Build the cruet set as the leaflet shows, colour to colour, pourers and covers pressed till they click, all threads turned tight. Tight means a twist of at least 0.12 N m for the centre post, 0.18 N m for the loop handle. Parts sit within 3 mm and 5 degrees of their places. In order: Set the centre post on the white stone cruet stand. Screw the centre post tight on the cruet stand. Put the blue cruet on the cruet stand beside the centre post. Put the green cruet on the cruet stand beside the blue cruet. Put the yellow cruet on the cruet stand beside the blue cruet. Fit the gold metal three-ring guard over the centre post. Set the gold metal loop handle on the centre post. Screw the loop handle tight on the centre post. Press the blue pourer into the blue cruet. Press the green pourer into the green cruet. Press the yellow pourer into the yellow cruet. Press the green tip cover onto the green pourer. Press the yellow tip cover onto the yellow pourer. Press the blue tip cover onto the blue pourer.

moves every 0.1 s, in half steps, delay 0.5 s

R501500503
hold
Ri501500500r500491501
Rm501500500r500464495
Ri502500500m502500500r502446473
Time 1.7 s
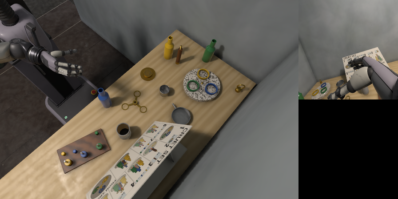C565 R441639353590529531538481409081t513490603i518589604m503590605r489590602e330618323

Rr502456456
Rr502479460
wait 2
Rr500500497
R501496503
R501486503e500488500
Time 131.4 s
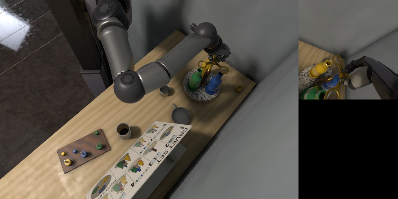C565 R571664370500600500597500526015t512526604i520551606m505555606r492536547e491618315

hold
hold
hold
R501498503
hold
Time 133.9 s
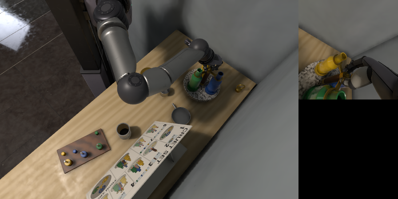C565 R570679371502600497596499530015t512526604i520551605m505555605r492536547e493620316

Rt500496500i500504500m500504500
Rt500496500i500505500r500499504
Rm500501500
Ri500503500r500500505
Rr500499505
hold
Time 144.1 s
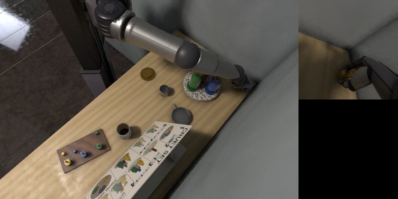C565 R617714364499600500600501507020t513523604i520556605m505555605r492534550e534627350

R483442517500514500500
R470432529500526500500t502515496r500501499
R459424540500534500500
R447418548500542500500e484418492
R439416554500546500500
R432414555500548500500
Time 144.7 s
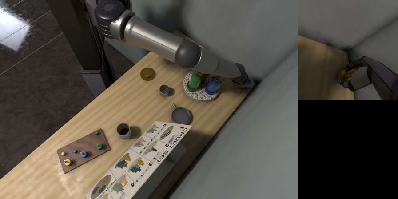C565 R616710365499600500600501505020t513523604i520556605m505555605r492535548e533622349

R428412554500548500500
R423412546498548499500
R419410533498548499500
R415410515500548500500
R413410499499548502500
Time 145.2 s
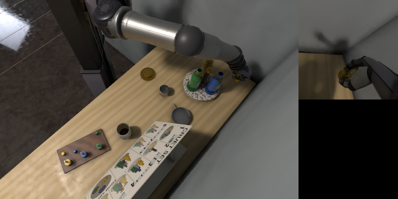C565 R608695373499600500598501481020t513523604i520556605m505555605r492536547e531605348

R412414484499548502500
R413420471499548502500
R414434463499546502500e446468462
R417452460499544502500
R428488464501540503500
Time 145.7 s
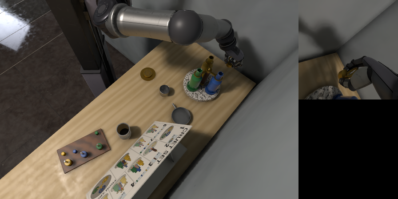C565 R593678380501600500587499450020t513523604i520556605m505555605r492536547e524592346

R444520472499534502500
R466540483499526504500
R481542493
R492530499499508502500
hold
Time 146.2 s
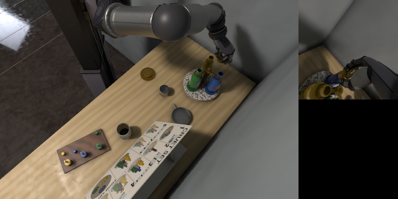C565 R576664373501600500567499426020t513523604i520556605m505555605r492536547e514586340

hold
hold
hold
R499506502
R500514500
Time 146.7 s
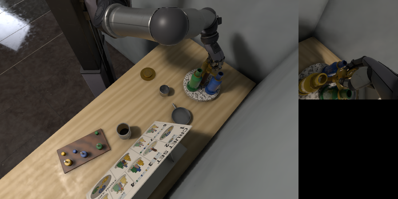C565 R571671370500600499556500417020t513523604i520556605m505555605r492536547e516588340

R498518499
R498520499
R497514501
hold
Rm499494498
hold
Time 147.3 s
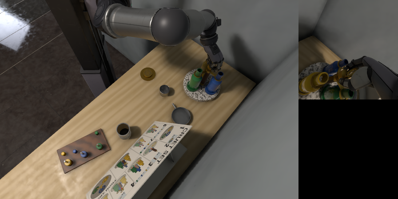C565 R571672370500600500556500417020t513523604i520556605m505555605r492536547e517588340

hold
R501500503500512500500
R501500503500526500500t502514496i499493498m500496499
R501500503500556500500t502513496
R502500501500584500500
R502500501500614500500
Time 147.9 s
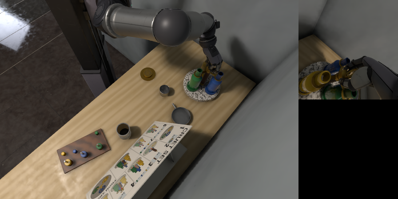C565 R570675370500600500556500417020t513523604i520556605m505555604r492536547e518589341

R501500503500632500500t502513497
R501500503500644500500
R499500502500650500500
R499500502499652502500
R499500502499652502500
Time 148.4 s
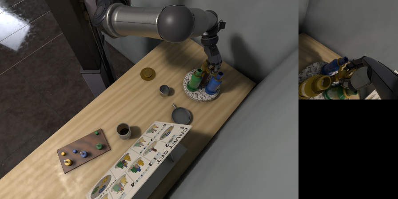C565 R571675370500600500527500404020t512522604i520555605m504555605r492536547e523590347

R501500503499652502500t505513497i499495499
R499500502500652500500
R499500502500652500500
R500500500500652500500i499493498
R500500500499652502500
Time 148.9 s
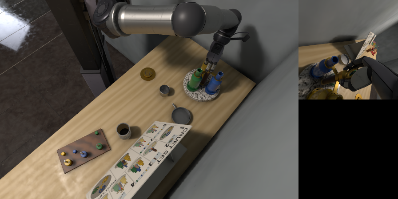C565 R571675370500600500434500424020t511522604i520555605m504555605r492536547e531597354

R500500500499652502500t502512497e450520417
R500500500499642502500e437528406
R500500500500628500500
R499500502502600501500
R499498502502568501500t502509498i499495499m500497499
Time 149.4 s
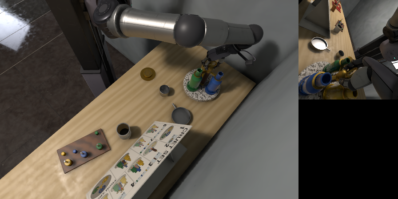C565 R571675370500600500402500518020t513523604i520556605m504555605r492536547e529603347

R499496502502530501500t501503500i500498500m500499500
R499494502500494500500t500499500i500501500m500501500
R499494502501452498500t500498500i500502500m500502500
R499496502501418498500t500497500i500503500m500503500
R499496502500388500500t500496500i500504500m500504500
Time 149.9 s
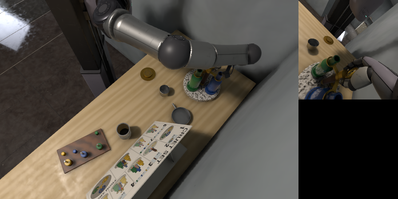C565 R571675370499600499450500587020t513523604i520556605m504555605r492536547e518606333

R499498504500368500500t500495500i500504500m500505500r500499504
R499498504500356500500m501504500
R499498504500352500500t500498500r500500505
R499496504499350502500r500499505
R497498503499350502500
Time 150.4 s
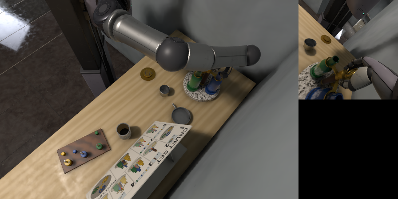C565 R571674370500600500434500575026t512520605i520559606m504558605r492536547e523606337

R497498501499348502500r500499503
R498498499499348502500r500500502
R498498499500348500500r500500502
R500498500500348500500r500500502
R499498502500350500500r500500501
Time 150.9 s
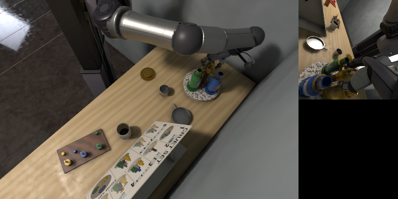C565 R571674370500600500401500487034t512516605i520563606m505563605r492534553e531604349

R499496504500352500500t500504500i500495500m500496500
R498496506500360500500t500505500i500494500m500495500r500500499
R496496505500374500500t500505500i500494500m500495500
R496498505500402500500t500502500i500494500m500495500
R497498503500434500500t500499500i500494500m500495500
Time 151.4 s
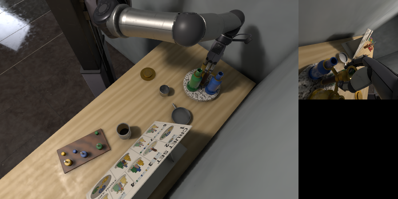C565 R571674370500600500462500408034t512516605i520563606m505563605r492534556e528597348

R499498502498474499500i500494500m500495500
R499498504500508500500t500502499i499497499m500499499e504506501
R499500504500548500500t500509499i499496499m500499499
R499500504500582500500t501514497i499494498m500497498r500500498
R499498504498612499500t501515497i499492498m500494498
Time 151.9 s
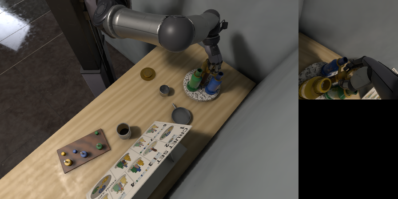C565 R571674370499600500546500411024t513519605i520556606m505557605r492534555e519594338

R499498504498632499500i499492497r500500497
R499498502498644499500t503514496i498491497m499493497
R499498504500650500500r500500498
R499498504500650500500m500493498r500500498
R499496504500650500500
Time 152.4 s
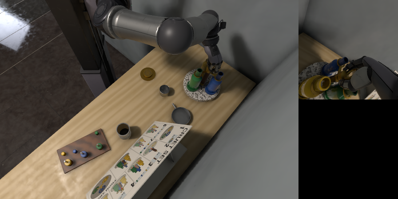C565 R571674370499600500527500404021t512521604i520554606m505555605r492534554e523595343

R500496504500650500500t504514497r500500498
R500496504500652500500
R501496503500652500500t505514497r500500498
R501498503500652500500
R502496501500652500500
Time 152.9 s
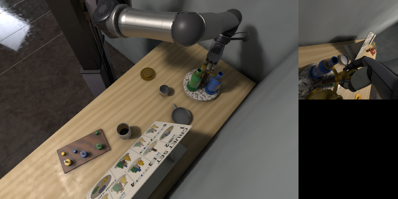C565 R571674370500600500434500425020t511521604i520554605m505555605r492534551e531601350

R502496501500650500500t503513496r500501499
R502496501500640500500
R500496500500626500500
R500496500500598500500
R500496500503570499500t502513497m499493497r499501499
